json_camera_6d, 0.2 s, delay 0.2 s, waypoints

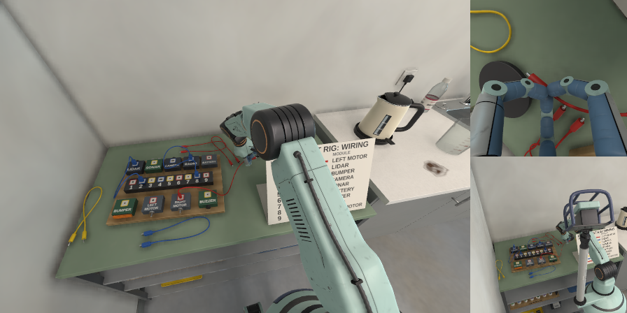R 72 15 890, 33 52 79, -84 54 -1, 2, tips 0 -10 128, 9 1 132, -8 2 132. Base. Camera 1554, 0 -68 -73
{"arm": {"position": [0.072, 0.015, 0.890], "rotation": [0.429, 0.658, -0.619, -0.840, 0.543, -0.006], "gripper": 0.002, "thumb": [0.000, -0.010, 0.128], "index": [0.009, 0.001, 0.132], "middle": [-0.008, 0.002, 0.132]}, "base": [0.000, 0.000, 0.000]}

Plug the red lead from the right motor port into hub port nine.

{"arm": {"position": [0.072, 0.007, 0.880], "rotation": [0.418, 0.657, -0.628, -0.845, 0.535, -0.003], "gripper": 0.000, "thumb": [0.000, -0.005, 0.127], "index": [-0.006, -0.003, 0.124], "middle": [0.006, -0.003, 0.124]}, "base": [0.000, 0.000, 0.000]}
